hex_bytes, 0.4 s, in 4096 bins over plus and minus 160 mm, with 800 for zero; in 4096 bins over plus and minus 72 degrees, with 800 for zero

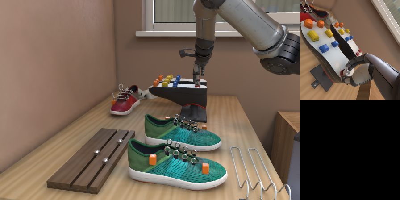R 198 207 1036, -1 100 -1, 9 1 100, 26, tips 13 20 105, 20 58 106, 5 58 106, -8 34 55. Base. Camera 382, 0 27 96, 100 0 0

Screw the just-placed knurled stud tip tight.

7F6801807803804476AE7800800800800800800800800800800800800800800800
